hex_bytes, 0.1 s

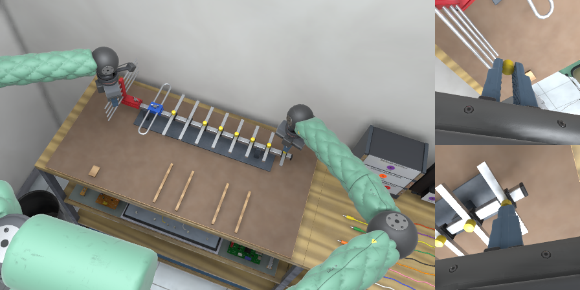R 352 1309 772, 0 100 0, 80 0 -60, 0. L -289 1196 878, 0 100 0, 36 0 -93, 15. Camera 1455, 6 86 51, 100 -7 0

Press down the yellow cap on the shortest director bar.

8087FB8088008007FFFFF934842809803801819FFF
